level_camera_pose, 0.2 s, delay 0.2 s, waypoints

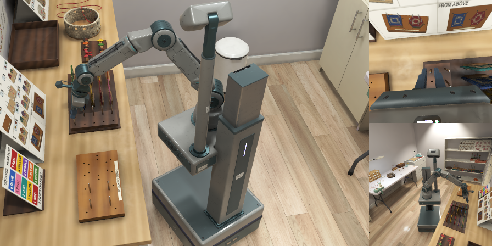R -435 1361 1372, -33 94 -6, -19 0 98, 18. Base. Camera 1458, 3 71 70, 100 -4 0
R391840593467594494481500598018 B500500500

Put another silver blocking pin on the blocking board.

R391846593467594494481500598018
